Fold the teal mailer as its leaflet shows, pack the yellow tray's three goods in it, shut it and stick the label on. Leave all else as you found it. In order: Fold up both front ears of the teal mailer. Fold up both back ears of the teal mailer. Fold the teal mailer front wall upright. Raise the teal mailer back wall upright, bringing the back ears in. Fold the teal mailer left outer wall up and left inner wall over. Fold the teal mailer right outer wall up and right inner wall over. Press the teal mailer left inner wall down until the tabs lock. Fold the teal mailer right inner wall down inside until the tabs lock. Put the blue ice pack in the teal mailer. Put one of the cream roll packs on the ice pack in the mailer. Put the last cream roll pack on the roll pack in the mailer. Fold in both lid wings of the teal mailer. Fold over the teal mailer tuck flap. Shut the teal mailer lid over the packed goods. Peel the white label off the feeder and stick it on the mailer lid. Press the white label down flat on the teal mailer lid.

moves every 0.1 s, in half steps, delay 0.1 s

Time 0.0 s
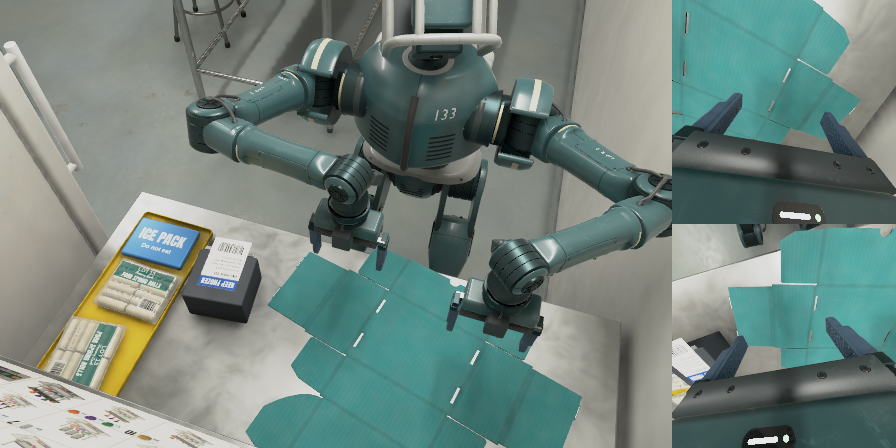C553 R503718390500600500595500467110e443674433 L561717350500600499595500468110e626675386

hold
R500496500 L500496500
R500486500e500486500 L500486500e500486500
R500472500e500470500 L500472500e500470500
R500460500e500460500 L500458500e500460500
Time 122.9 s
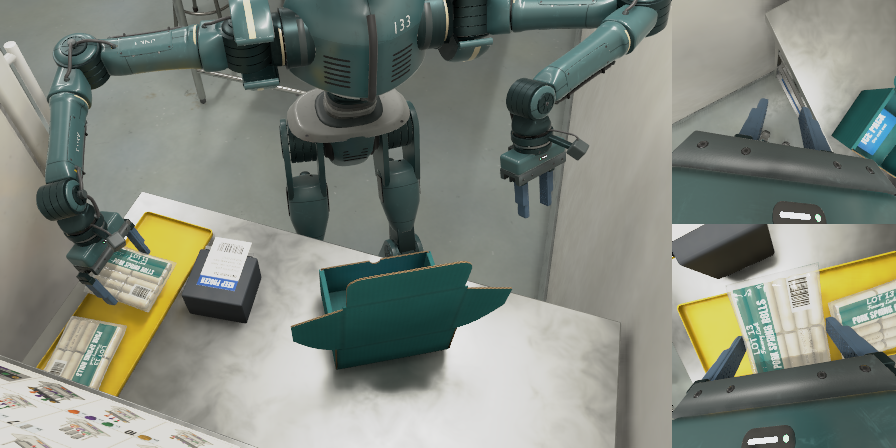C553 R397734391524597490467499406110e378667470 L591706408521591465415500448044e636645475

R512418501500528500500
R540422489500534500500
R573448473500536500500
R594470461500536500500
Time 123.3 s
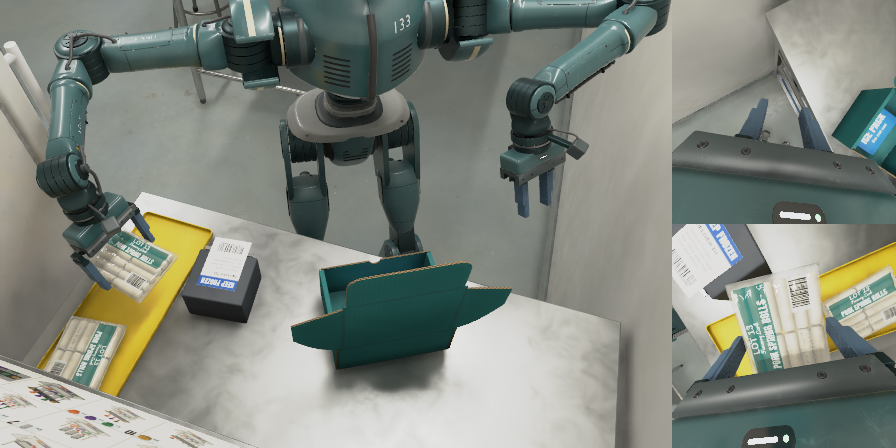C553 R405719389521597485445499416110e378666470 L591705408521591465415500448044e636645475

R596484458500536500500
R596490458501534498500
R599494457501536498500e521482426 Le500498500
R598498462500536500500
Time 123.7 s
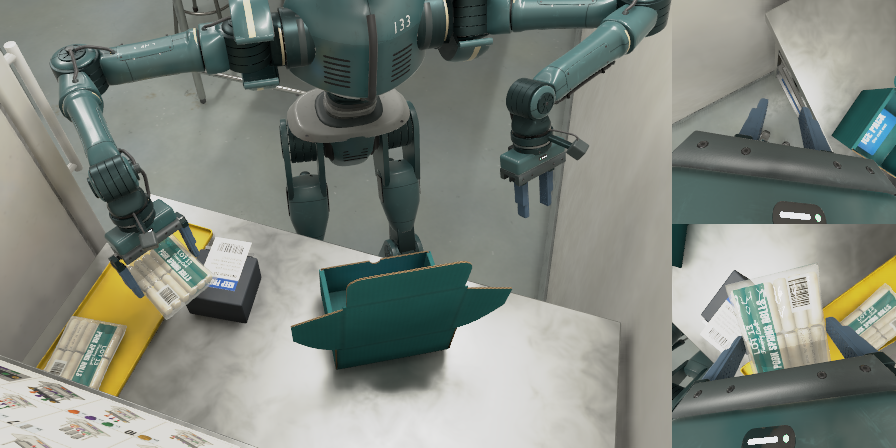C553 R427717379516597481425499434110e381664455 L591705408521591465415500448044e636645475

R598496462498534499500
R601500469501534498500
R601498471500536500500
R601500479498536499500
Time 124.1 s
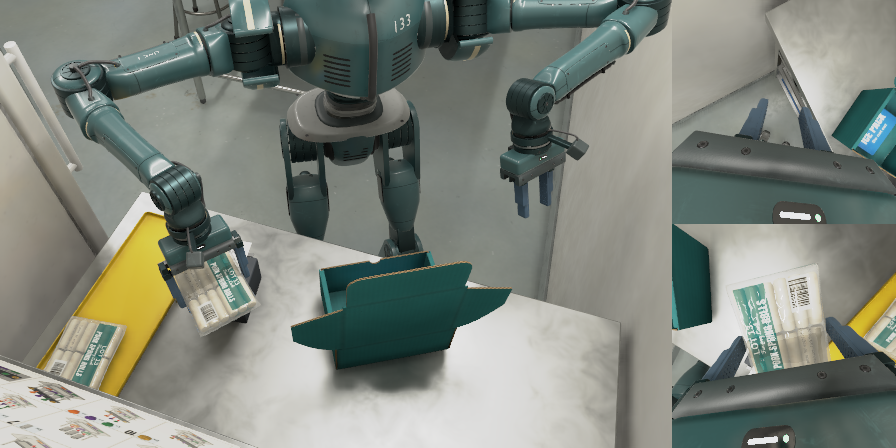C553 R449716372510597477410498455110e390660438 L591706408521591465415500448044e636645475

R605500484500536497500e561478425
R606502489501534498500e571480425
R606500492500528500500e578486428
R606502499500516500500e576492438
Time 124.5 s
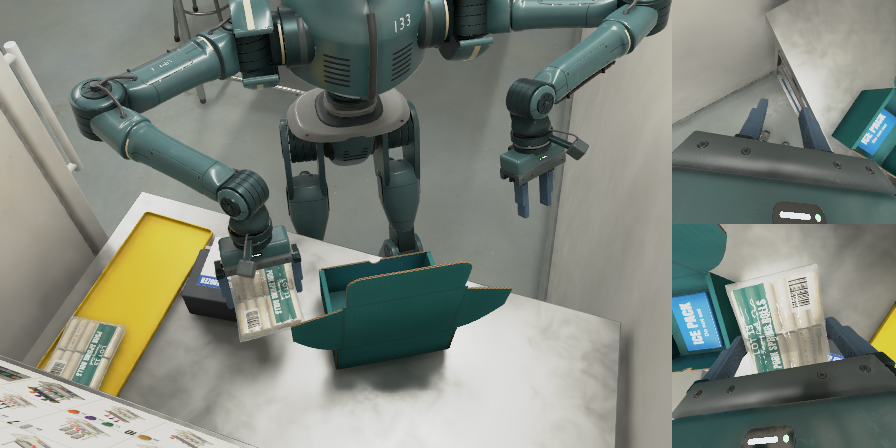C553 R472717369504597475402499479110e406656421 L591706408521591465415500448044e636645475

R604502505498506499500e577492447
R606504509
R608504510
R607504512
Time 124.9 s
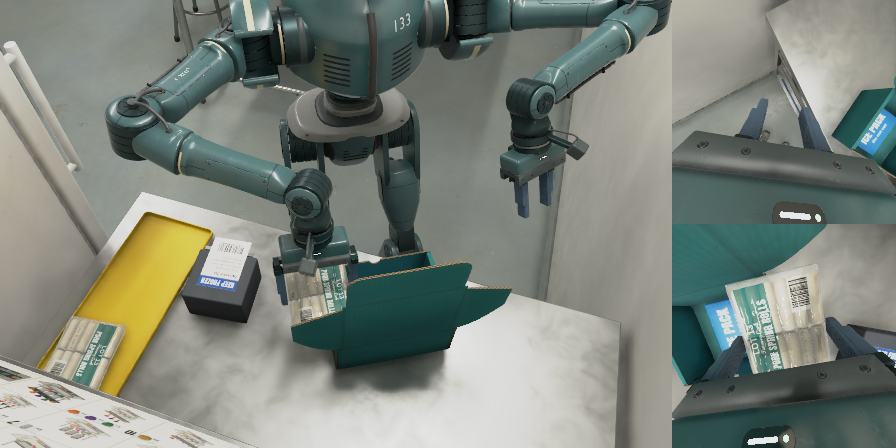C553 R495718370504597474402499481110e424655410 L591706408521591465415500448044e636644475

R606504514
R606504514
R600502512e592496482
R560500508
